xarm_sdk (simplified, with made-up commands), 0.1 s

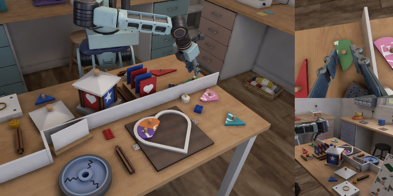R 414 347 77, -17 46 -87, 93 36 1, 33. Base. Camera 1283 -181 674, -74 26 -62, 30 95 4
arm.set_servo_cartesian([413.8, 346.6, 77.0, 179.5, -29.6, 111.6])
arm.set_gripper_position(203)
base.move(0.0, 0.0, 0.0)

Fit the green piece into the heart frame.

arm.set_servo_cartesian([407.8, 353.3, 54.9, 179.5, -29.6, 111.8])
base.move(0.0, -0.1, 0.0)
